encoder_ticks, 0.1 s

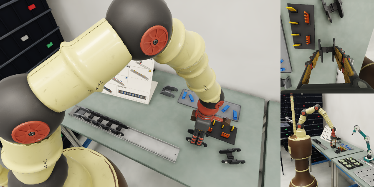R joints 36 22 38 89 1 31 -132, 478 -322 67, 0 1 -100, -100 -9 0, 57. Torso joints 313. Base. Camera 37 -313 824, 56 35 -75, 45 -89 -8
2457,2293,2480,3063,2057,2402,551,57,313,0,0,2048

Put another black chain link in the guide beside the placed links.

2429,2230,2485,3120,2058,2406,699,45,313,0,0,2048
